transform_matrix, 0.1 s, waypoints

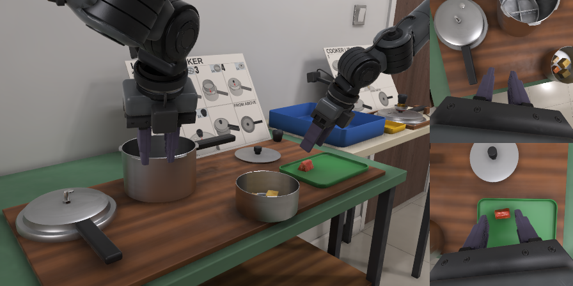R 247 -230 888, 42 8 -90, 19 -98 0, 51. L 194 228 976, 40 -15 -90, -35 -94 0, 28. Base. Camera -297 503 1172, 75 -59 -31, -62 -79 1
right matrix: 0.885 0.192 0.424 0.247 0.175 -0.981 0.080 -0.230 0.431 0.003 -0.902 0.888; gripper: 0.051
left matrix: 0.847 -0.353 0.399 0.194 -0.320 -0.936 -0.149 0.228 0.425 -0.001 -0.905 0.976; gripper: 0.028
base: 0.000 0.000 0.000

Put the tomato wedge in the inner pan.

right matrix: 0.885 0.193 0.424 0.253 0.175 -0.981 0.081 -0.229 0.431 0.003 -0.902 0.857
left matrix: 0.853 -0.351 0.387 0.195 -0.319 -0.936 -0.147 0.228 0.414 0.002 -0.910 0.975
